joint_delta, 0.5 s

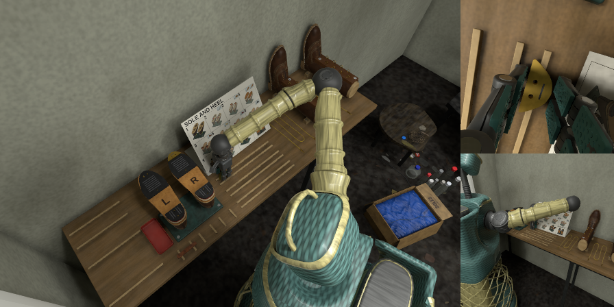R joints 125 64 44 130 -87 -70 -13, 555 -308 28, 0 0 -100, 95 -31 0, 34. Torso joints 612. Base. Camera 125 256 1299, 30 -44 -84, -85 -53 -3

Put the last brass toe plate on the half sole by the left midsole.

R499499499499499502500486 B500500500
